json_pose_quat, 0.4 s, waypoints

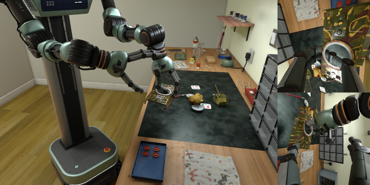R 667 38 262, 40 84 -38, 27 29 92, 126, tips 0 -75 146, 12 74 147, -12 74 147. L 693 142 155, 36 11 -92, -83 -42 -38, 0, tips 0 8 144, 12 -9 146, -12 -9 146. Camera 1142 -403 510, -69 57 -45, 65 76 -2
{"right": {"position": [0.667, 0.038, 0.262], "rotation": [0.091, 0.230, 0.798, 0.550], "gripper": 0.126, "thumb": [0.000, -0.075, 0.146], "index": [0.012, 0.074, 0.147], "middle": [-0.012, 0.074, 0.147]}, "left": {"position": [0.693, 0.142, 0.155], "rotation": [0.146, -0.833, 0.518, -0.128], "gripper": 0.000, "thumb": [0.000, 0.008, 0.144], "index": [0.012, -0.009, 0.146], "middle": [-0.012, -0.009, 0.146]}}

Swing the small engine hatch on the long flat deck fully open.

{"right": {"position": [0.684, 0.064, 0.258], "rotation": [0.094, 0.230, 0.796, 0.551]}, "left": {"position": [0.696, 0.135, 0.155], "rotation": [0.145, -0.833, 0.518, -0.129], "thumb": [0.000, -0.005, 0.138], "index": [0.012, 0.001, 0.142], "middle": [-0.012, 0.001, 0.142]}}
